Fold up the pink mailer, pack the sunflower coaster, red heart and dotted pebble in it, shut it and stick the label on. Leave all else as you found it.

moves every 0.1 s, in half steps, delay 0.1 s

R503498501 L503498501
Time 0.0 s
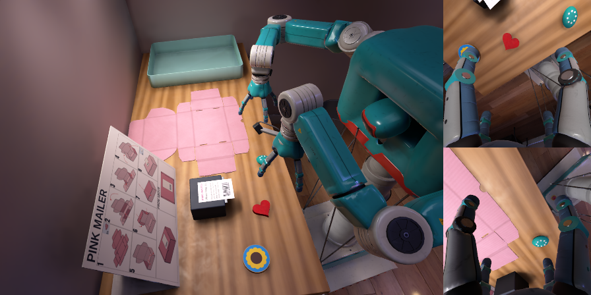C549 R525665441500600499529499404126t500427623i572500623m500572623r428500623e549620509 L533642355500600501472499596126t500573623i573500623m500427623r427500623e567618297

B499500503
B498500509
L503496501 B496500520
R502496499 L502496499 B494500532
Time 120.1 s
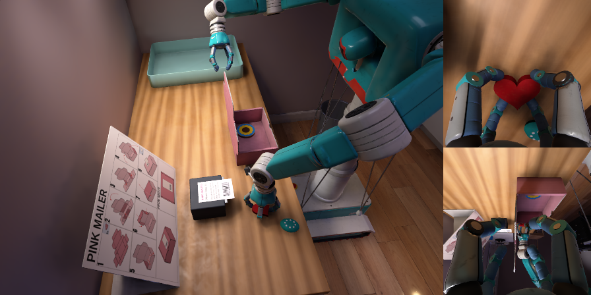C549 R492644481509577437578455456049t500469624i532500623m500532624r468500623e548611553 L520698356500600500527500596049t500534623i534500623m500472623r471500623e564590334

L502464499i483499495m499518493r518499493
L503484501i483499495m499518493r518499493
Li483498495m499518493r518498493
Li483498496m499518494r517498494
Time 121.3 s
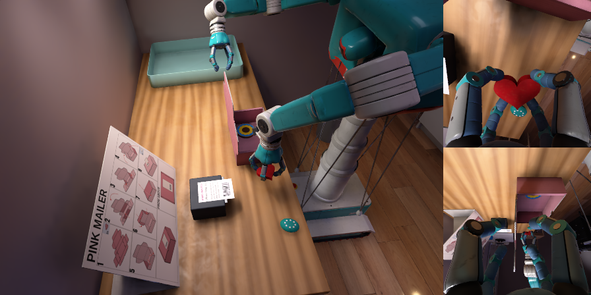C549 R492644481509577437578455456049t500469624i532500623m500532624r468500623e548611553 L526675383497600496543505590049t500534623i534500623m500471623r471500623e559570345

L489496616494520501500i483498495m499518493r518498493e459506594
L467498614496520500500i483497495m499518493r518498493
L452500611496518502500i483497495m499518493r518497493
L452514597496516502500i483497495m499519493r518497493
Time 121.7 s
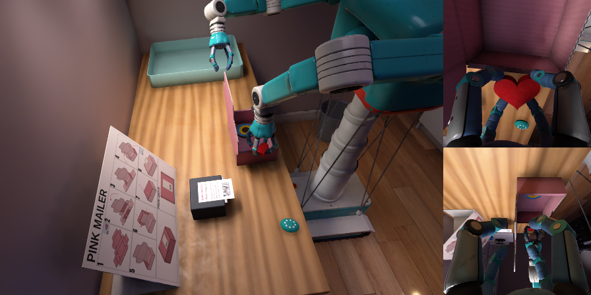C549 R492644481509577437578455456049t500469624i532500623m500532624r468500623e548611553 L520676408496600492555509583049t500534623i534500623m500471623r471500623e551574365

L459532582496514502500i483497495m499519493r518497493
L475570551i483497495m499518493r518497493
L489596526i483497495m498518493r518497493
L497578506501502502500i483497495m498518493r518497493
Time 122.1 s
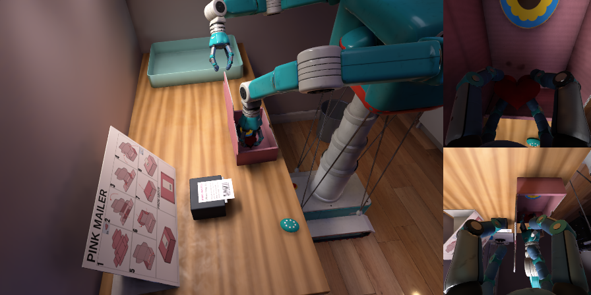C549 R492644481509577437578455456049t500469624i532500623m500532624r468500623e548611553 L514690420495599491560510579049t500534623i534500623m500471623r471500623e549590379

L500542500i483497495m498519493r518497493
L502522499i483497495m498519493r518497493
L502520499i483497495m498518493r518497493
L502512499i483497495m498518493r518497493
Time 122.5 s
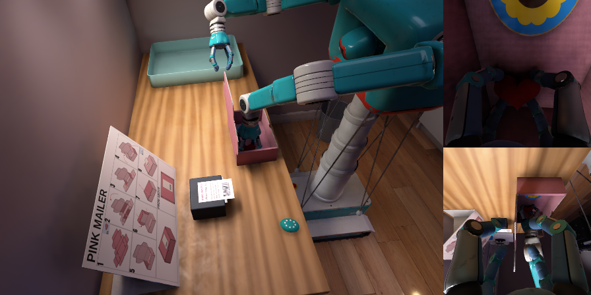C549 R492644481509577437578455456049t500469624i532500623m500532624r468500623e548611553 L513697421495600492561510579049t500534623i533500623m500471623r471500623e549597381

Lt500490497i483497495m498518493r518497493
Li484497495m498518493r518497493
Li484497495m498518493r518497493
Lt500492498i487498496m499514495r514498495
Lt500497500i496499500m500505499r505499499
Lt500501500i501500500m500499500r499500500
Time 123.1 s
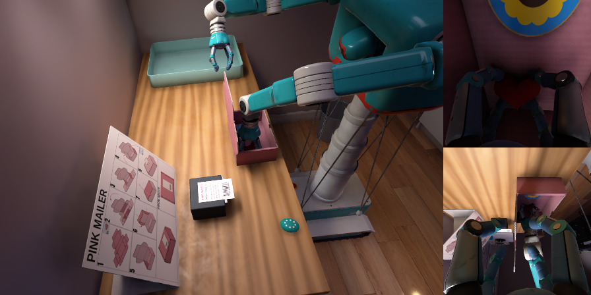C549 R492644481509577437578455456049t500469624i532500623m500532624r468500623e548611553 L513697421495600492561509579049t500534622i534500623m500471623r471500623e549597380

Lt500502500i502500500m500498500r498500500
Lt500504500i503500500m500497500r497500500
Lt500505501i504500500m500497500r496500500
Lt500515501i511500500m500485499r485500500
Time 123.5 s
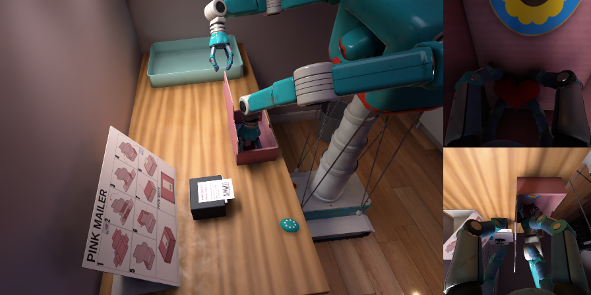C549 R492644481509577437578455456049t500469624i532500623m500532624r468500623e548611553 L513698421495600492561509579054t500535622i536500623m500468624r468500623e549597380

Lt500527500i519500500m500478499r478500500
Lt500530500i515500500
L505504502498500501500t500528498
Lt500522497m500495500
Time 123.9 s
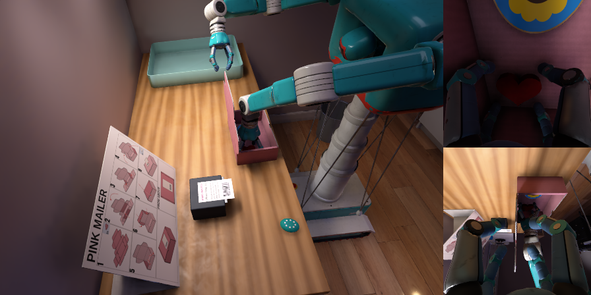C549 R492644481509577437578455456049t500469624i532500623m500532624r468500623e548611553 L513697420494600492561510579093t500555623i552500624m500448623r449500624e549597380

hold
Lt500507498
Lt500501500i501500500r499500500
L504498498t500497501
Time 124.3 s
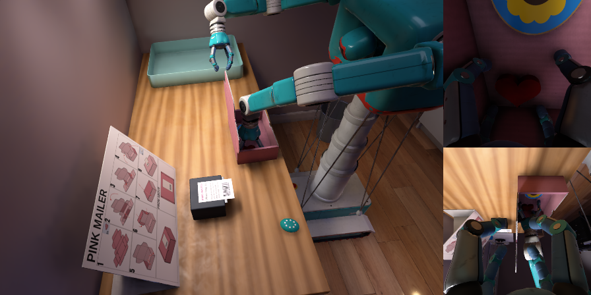C549 R492644481509577437578455456049t500469624i532500623m500532624r468500623e548611553 L513698421494600492561509579111t500570620i554500623m500446623r446500623e549597380

L504482498t500488503i498500500m500503500r503500500
L503460501t500479503i486500500m500514500r514500500
L509432518t500472501i473500497m500527497r527500497
L518414527500498500500t500496500i504500500m500496500r496500500e496428502
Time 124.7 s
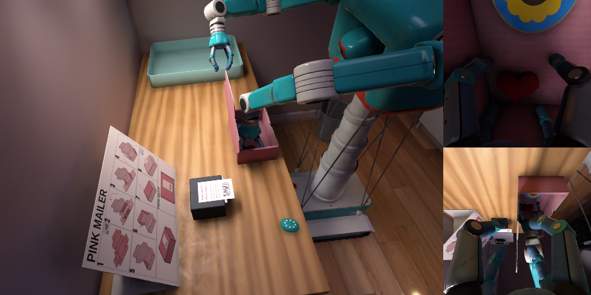C549 R492644481509577437578455456049t500469624i532500623m500532624r468500623e548611553 L513692421494599491561510579088t500555623i547500624m500453623r453500623e549591380

L524414494500494500500i513500500r487500500
L526426446502490499500
L531456405504486498500
L538482383505482497500
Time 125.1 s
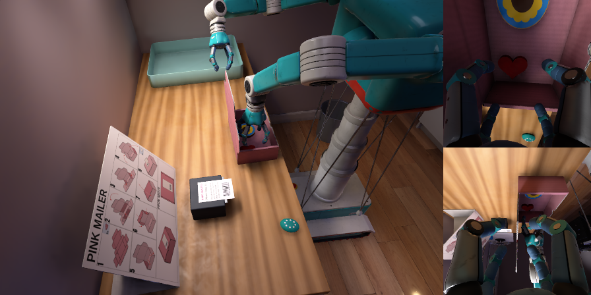C549 R492644481509577437578455456049t500469624i532500623m500532624r468500623e548611553 L518676416494600492557510582094t500555623i553500624m500447624r447500624e550575368

L542496377505480497500
L541498375504480498500e537474402
L541500375504480498500e545478404
L542498377505480497500
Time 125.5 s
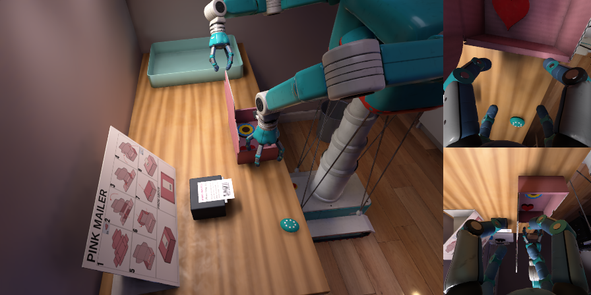C549 R492644481509577437578455456049t500469624i532500623m500532624r468500623e548611553 L526675389497600495544506589096t500555623i555500623m500446623r446500623e558569346

L542498374505480497500e568504392
L540500378504482498500e574506400
L541508379504482498500e579518409
L537518386504484498500e574524425
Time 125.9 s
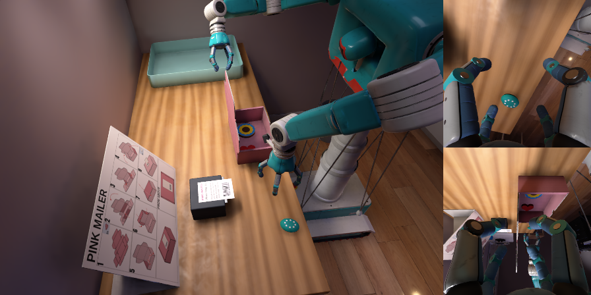C549 R492644481509577437578455456049t500469624i532500623m500532624r468500623e548611553 L535676362499600498531502595096t500555623i555500623m500446623r445500623e574571325

L532550397504488498500
L526574416
L517554450
L505518484498500501500
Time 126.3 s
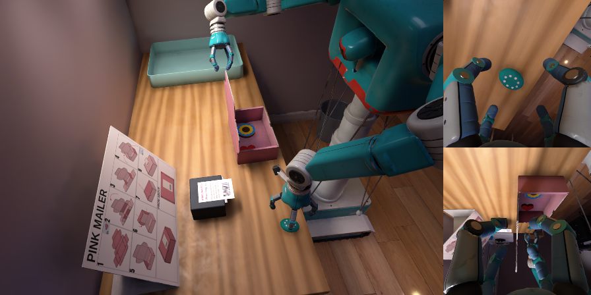C549 R492644481509577437578455456049t500469624i532500623m500532624r468500623e548611553 L541688341500600501524499597096t500555623i555500623m500446623r445500623e582579317

hold
hold
L496524500t500494500i496500500m500504500r504500500
L491548496t500486500i488500500m500512500r512500500
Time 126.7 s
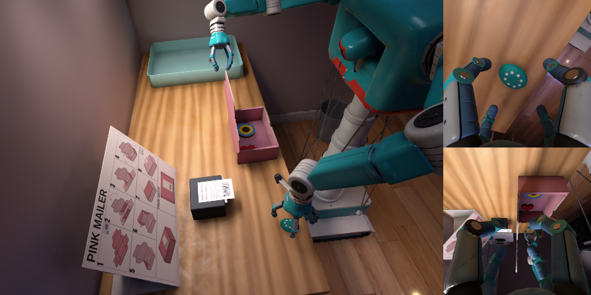C549 R492644481509577437578455456049t500469624i532500623m500532624r468500623e548611553 L541689341499600500524500597096t500555623i555500623m500446623r446500623e580580318

L494548497
L497532499i488500500m500511500r512500500
L501516502i488500500m500512500r512500500
L503504501t500497500i488500500m500512500r512500500
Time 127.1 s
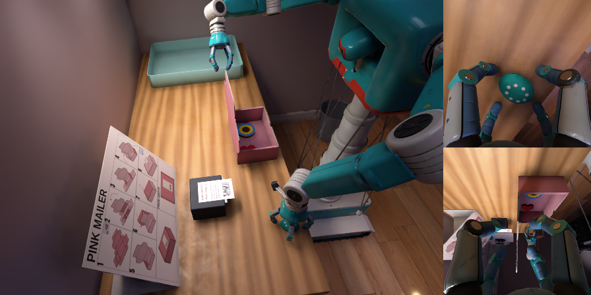C549 R492644481509577437578455456049t500469624i532500623m500532624r468500623e548611553 L540699340500600500524500597070t500542623i542500623m500458623r458500623e578586320

Lt500489500i488500500m500512500r512500500
Lt500488500i488500500m500513500r500500499
Lt500488500i500500499m500513500r497500500
L504500498t500488500i500500499m500500499
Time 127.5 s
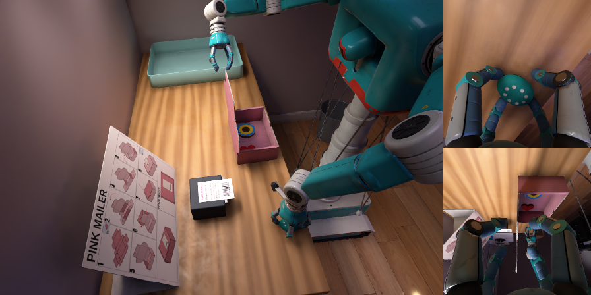C549 R492644481509577437578455456049t500469624i532500623m500532624r468500623e548611553 L539699341499600500524500597045t500529623i534500624m500472624r463500623e578586319

Lt500488500
Lt500497498i491500498m500509497r507500498
Lt500496497i484500497m500520494r514500497
Lt500493495i480500494m500528489r520500494
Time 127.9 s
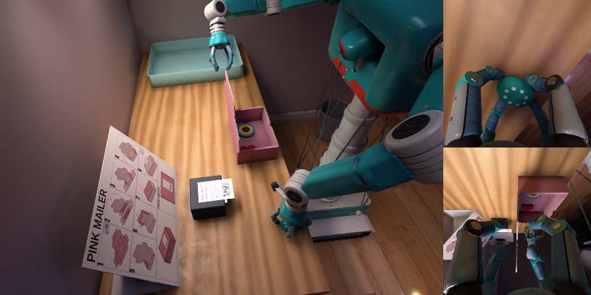C549 R492644481509577437578455456049t500469624i532500623m500532624r468500623e548611553 L539699340499600500524500597042t500525623i533500623m500470624r464500623e578586319

Li483500495m500523492r518499495
Li484499495m500520493r518499495
Li484499495r518499495
Li484499495r518499495
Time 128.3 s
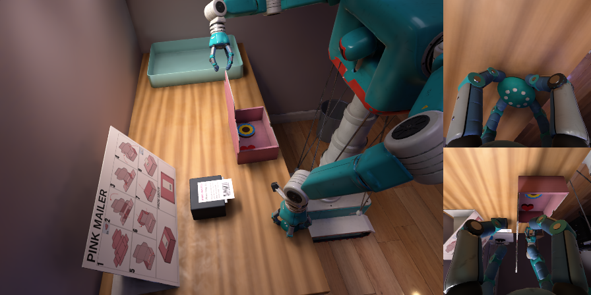C549 R492644481509577437578455456049t500469624i532500623m500532624r468500623e548611553 L540699340499600500524500597039t500524622i531500623m500472623r465500623e578586319

Li484498495r517498495
Li484498495m499521493r517498495
Li484498495m499521493r517498495
Li484498495m499521492r517498495
Li484497495m499521492r517497495
L503496501i484497495m499521492r517497495
L503478501i484497495m499521492r517497495
L500460500i484497495m499521492r517496495
L500466500t500493497i484496494m498521492r518496495
